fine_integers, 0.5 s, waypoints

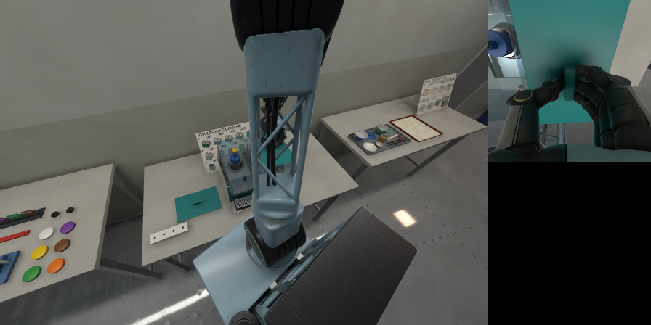R 405 -337 393, -1 -9 -100, -33 -94 9, 14, tips 0 -20 175, 30 17 178, 0 18 177, -30 18 178. Base. Camera 0 156 993, 49 -39 -78, -62 -79 0
40537,-33691,39264,30103,-5078,1,1377,0,-1954,17486,3034,1730,17797,0,1752,17749,-3034,1756,17771,0,0,0

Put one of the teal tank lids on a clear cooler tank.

40713,-33261,37809,30131,-5086,2,1048,0,-1939,17472,3034,1739,17798,0,1766,17752,-3034,1769,17770,-1,-2,0
